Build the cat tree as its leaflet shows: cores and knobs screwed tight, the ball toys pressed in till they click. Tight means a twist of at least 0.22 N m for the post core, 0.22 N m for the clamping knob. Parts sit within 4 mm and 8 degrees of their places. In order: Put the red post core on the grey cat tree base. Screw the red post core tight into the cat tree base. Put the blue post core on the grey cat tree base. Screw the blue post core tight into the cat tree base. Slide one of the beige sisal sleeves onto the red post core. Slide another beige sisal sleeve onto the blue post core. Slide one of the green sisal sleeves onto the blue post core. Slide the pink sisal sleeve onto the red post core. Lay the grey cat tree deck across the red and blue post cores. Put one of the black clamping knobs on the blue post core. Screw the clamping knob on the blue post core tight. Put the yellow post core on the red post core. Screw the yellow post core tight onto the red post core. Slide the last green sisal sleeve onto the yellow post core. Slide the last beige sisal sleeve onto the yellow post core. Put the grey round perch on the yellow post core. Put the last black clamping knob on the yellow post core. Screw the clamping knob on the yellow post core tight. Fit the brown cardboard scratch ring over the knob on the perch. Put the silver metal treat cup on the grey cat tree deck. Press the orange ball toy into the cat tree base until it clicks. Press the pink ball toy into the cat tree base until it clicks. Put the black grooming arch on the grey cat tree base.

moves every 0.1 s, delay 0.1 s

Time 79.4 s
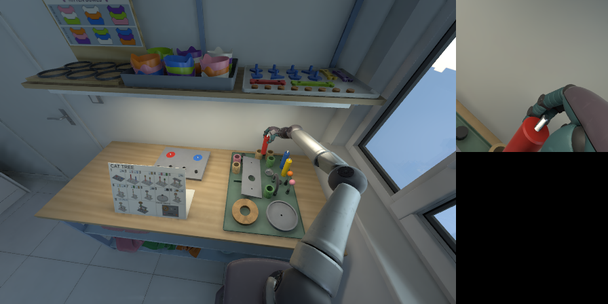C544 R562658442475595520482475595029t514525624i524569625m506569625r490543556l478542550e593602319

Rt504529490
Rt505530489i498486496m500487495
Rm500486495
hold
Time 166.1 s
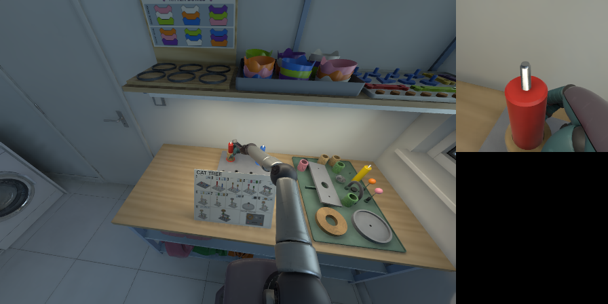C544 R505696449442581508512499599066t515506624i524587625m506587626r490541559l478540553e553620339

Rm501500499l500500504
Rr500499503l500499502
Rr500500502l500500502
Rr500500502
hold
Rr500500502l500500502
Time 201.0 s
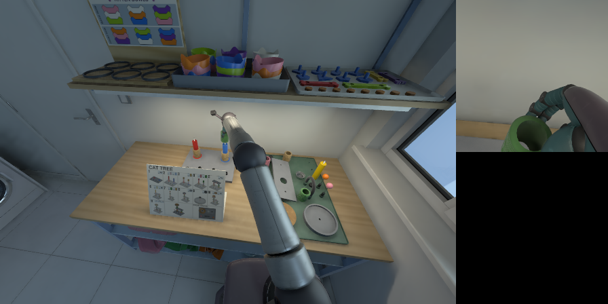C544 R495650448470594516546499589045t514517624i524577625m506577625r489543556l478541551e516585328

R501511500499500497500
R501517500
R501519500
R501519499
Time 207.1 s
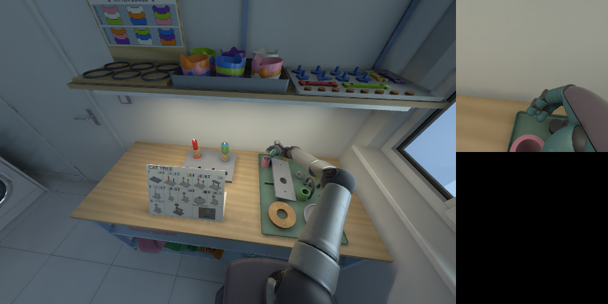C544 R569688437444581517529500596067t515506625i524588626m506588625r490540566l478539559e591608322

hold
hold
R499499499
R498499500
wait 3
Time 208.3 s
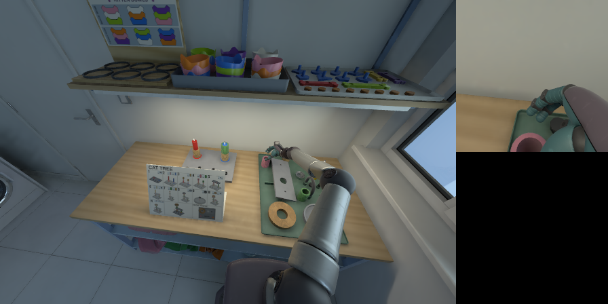C544 R568691437444581517529500596067t515506625i524588626m506588625r490540566l478539559e591610323

R501528499
R499521499
R499513499
hold
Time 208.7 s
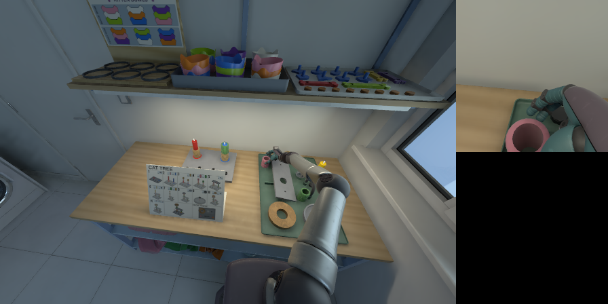C544 R569700437444581517529500596067t515506625i524588626m506588625r490540566l478539559e591618323

hold
Rt500505500i499495500m500494500
R500499499t500511500i499489500m500488500
Rt500511500i500489500m500489500
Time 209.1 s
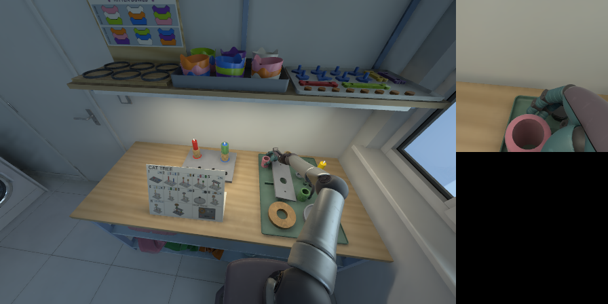C544 R568701437444581517529500596065t515507625i524587626m506587625r490540566l478539559e591619323

Rt500503500i500499500m500498500r500500499
Rt501515498i500497499m500495498r500501498l501500498
Rt502528494i499491498m500489496r500500497
Rt502532492i499486498m500485496r500500497l501501497
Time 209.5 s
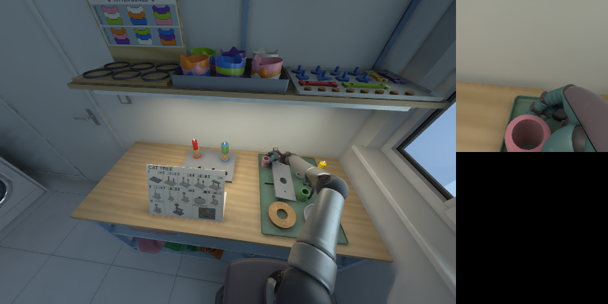C544 R569701437444581517529500596050t515515624i524579625m506580625r490540565l479539558e591619323

Rt502529493m500484496r500500497
Rt502531491i498481497m499479495r500500497l501500498
Rt502528493i499483497m499481496r500500497l500500498
Rt501524494i499488498m499486497l500500498
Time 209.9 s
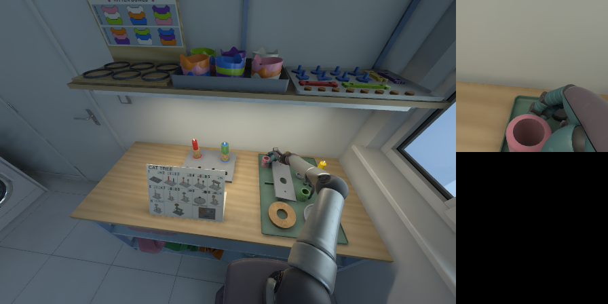C544 R569701437444581517529500596043t515519624i523576625m506577625r490540561l479540555e591619323

Rt501519496i500492499m500490498r500501497l500500498
Rt500513497i500495499m500493498l500501498
R500497499t500507499i500498500m500495499r500501497l500501498
R500489499t500505499i500499499m500496499r500501498
R499478499t500506500i500498500r500501499
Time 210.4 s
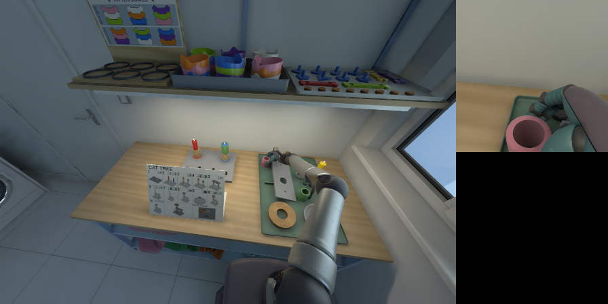C544 R569701437444581517529500596046t515516624i524576625m506577625r490541557l478541552e591618323

R496460500t500511499i500496500m500494499r500502499
R491446500500501500500t501517497i499494499m500491498
R481436502500502500500t501521496i499492498m500490497l500501499
R469433503500504500500m500489497
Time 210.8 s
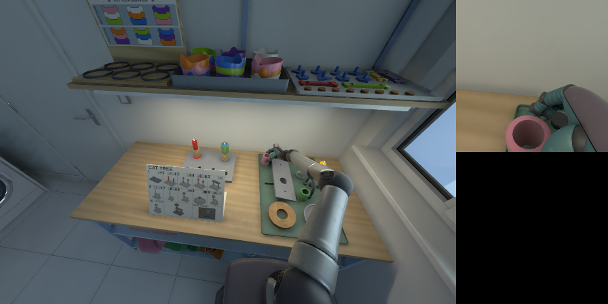C544 R568692437444581517529500596047t515516624i524577625m506578625r490543556l478541552e591611322

R456437506500506500500i499492499
R446444508500507500500t501518497
R436453509500508500500
R431460510500509500500t501517497m500490498
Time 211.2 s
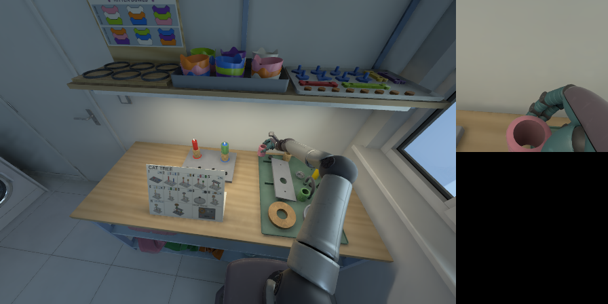C544 R554671440445581520535500594045t515517624i523576625m506577625r490543556l478542551e577588324

R428465510501509500500i500493499
R427467511501509500500t501516497i500494499m500491498
R426468511501509499500t501515498
R426467511500510499500
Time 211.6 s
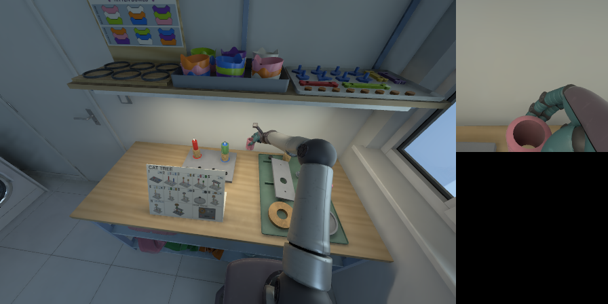C544 R532660444447581526544500590045t515517624i524576625m506577625r490543556l478542551e553577327

R426467511500510499500
R427466511501510500500t502515498i499495500
R430468510501509500500t502514498m500492498
R435471509501508500500
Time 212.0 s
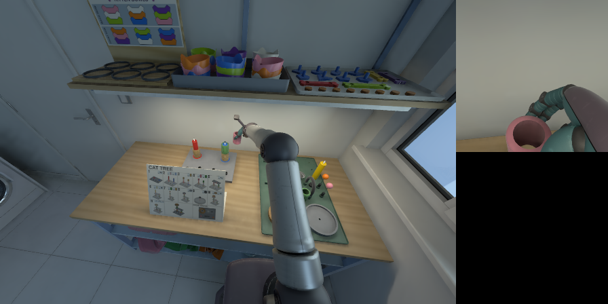C544 R510651448451581531553500585046t515516624i524576625m506577625r490543556l478542551e526575325

R447477507501507500500
R461482505501505500500t500513498
R477489502i500495499
R489493500500502500500
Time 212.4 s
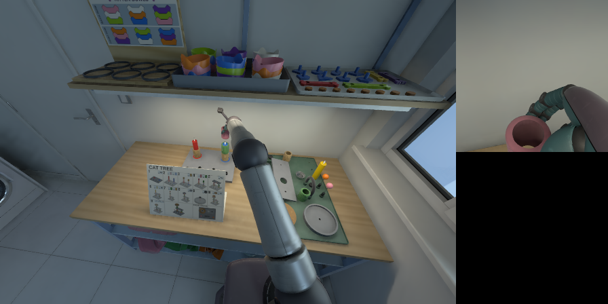C544 R494644451453581535559499581046t516516624i523576626m506577625r490543556l478542551e512579324

R497497499
hold
hold
hold
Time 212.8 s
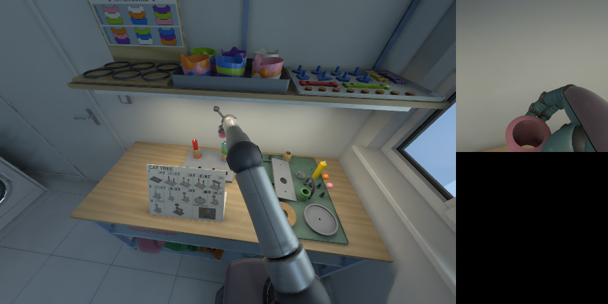C544 R491643451453581536560499580046t516516624i524576625m507577625r490543556l478542551e511580323

hold
hold
R503499498
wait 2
R502498499
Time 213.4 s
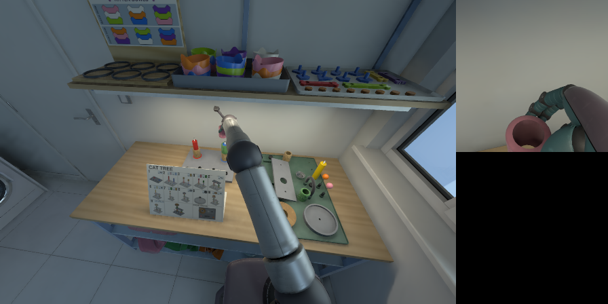C544 R492643451453581536560499580046t516516624i524576625m507577625r490543556l478542551e511579323

hold
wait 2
B500501500
B500507500
R501499498 B500519500
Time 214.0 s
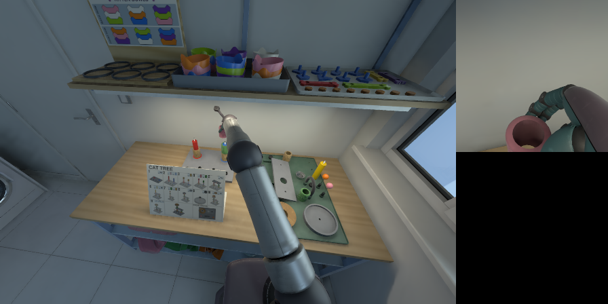C544 R492643451453581536560500580046t516516624i524576625m507577625r490543556l478542551e510579324

B500533500
B500545500
B500553499
B501558499
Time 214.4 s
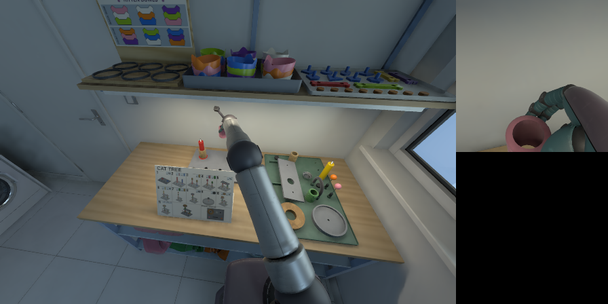C544 R492643451453581536560500580046t516516624i524576625m507577625r490543556l478542551e511579323

B501560499
B500558500
B500553500
B500544500
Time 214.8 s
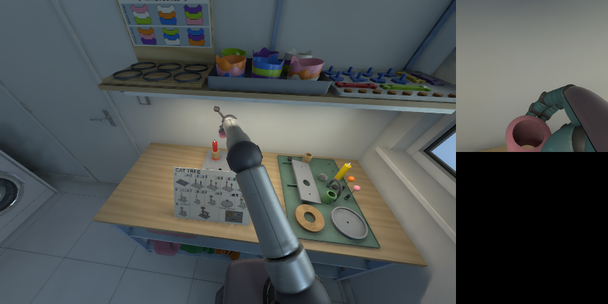C544 R492643451454581535560499580046t516516624i524576625m507577625r490543556l478542551e514579323

B500533500
B500520500
hold
hold
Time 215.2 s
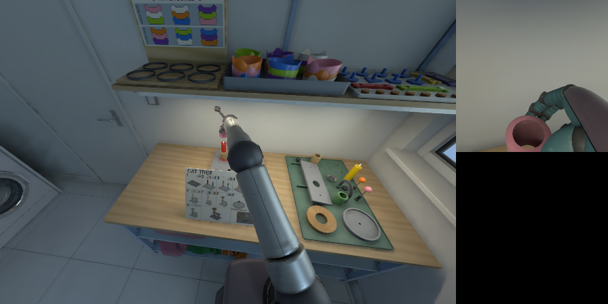C544 R493643451454581536560499580046t516516624i524576625m507577625r490543556l478542551e513579323

hold
hold
hold
hold
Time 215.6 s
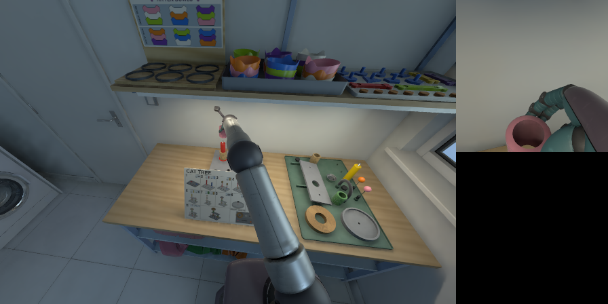C544 R492643451453581536560500580046t516516624i524576625m507577625r490543556l478542551e511579323

hold
hold
R501507499
R499515499
R499521499
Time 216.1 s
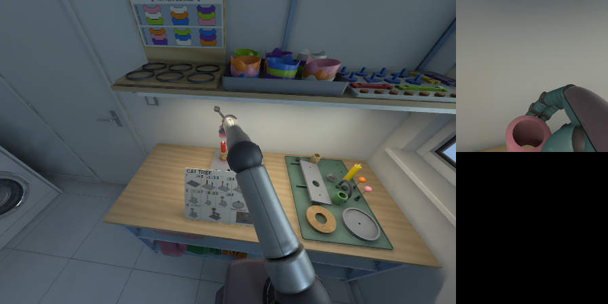C544 R492644451453581536560499580046t516516624i524576625m507577625r490543556l478542551e511580324

R499521499
R500515499
hold
hold
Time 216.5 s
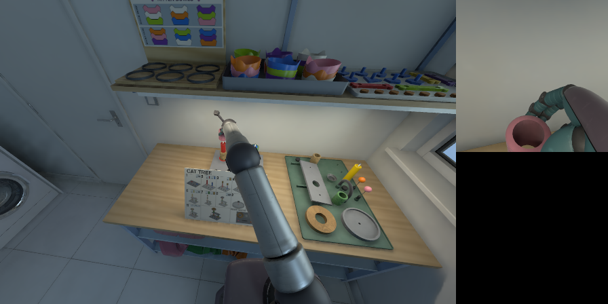C544 R491650451453581536560500580046t516516624i524576625m507577625r490543556l478542551e510583325

hold
hold
R502504499499500498500
R502510499498500497500
R502516499
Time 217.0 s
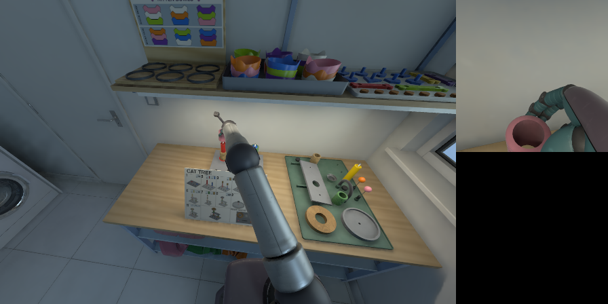C544 R491652451454582535560499580046t516516624i524576625m507577625r490543556l478542551e510584325

R502518499
R502519498
R501517498
R501512498
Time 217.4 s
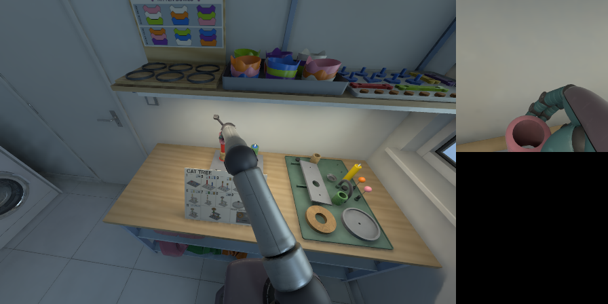C544 R492657451456583534560499580046t516516624i524576625m507577625r490543556l478542551e509586326

hold
hold
R501503499t499515498i499494500m499491498
Rt500517497i499494499
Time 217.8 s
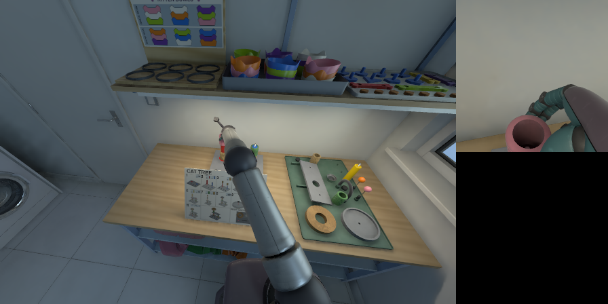C544 R492660451456583534560499580047t516516624i524577625m507577625r490543556l478542551e509588327

Rt500519497i499493499m500489497
R501499498m500489497
R501506499t501521496i499491499m500488497
R501516499t501523496
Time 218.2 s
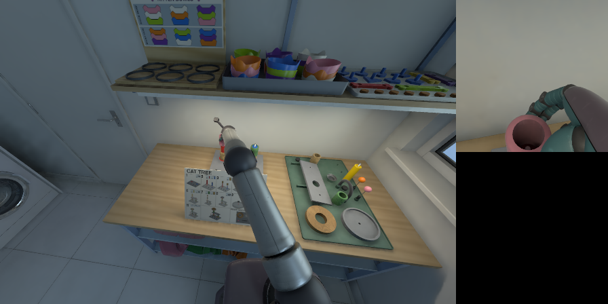C544 R492660451456583534560499580048t515515625i524577625m506578625r490543556l478542551e509588327

R501528499t501524495i499490498m500487496
R501536499
R502536498
R501530499t501525495i499489499
